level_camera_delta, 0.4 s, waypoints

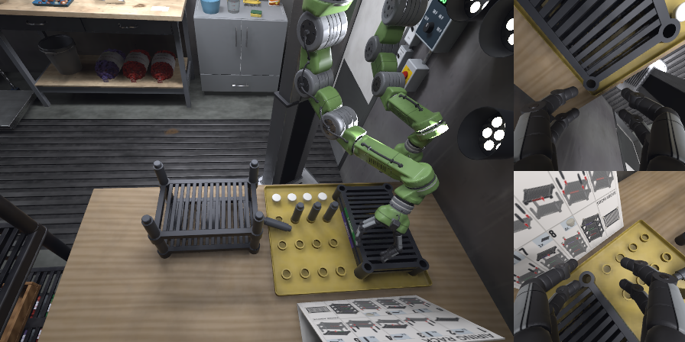R 407 762 307, -34 81 -49, -83 -1 56, 62, tips 18 -39 147, 18 39 147, -18 39 147, -18 -39 146. L 586 769 623, 6 100 7, -84 1 54, 62, tips 18 39 147, 18 -39 147, -18 -39 147, -18 39 146. Base. Camera 947, 5 79 61, 100 -7 0

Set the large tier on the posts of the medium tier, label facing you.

R520575471509514492499t500500500i500500500m500499500r500500500 L532572505517515490501t500500500i500499500m500500500r500500500 B500500500
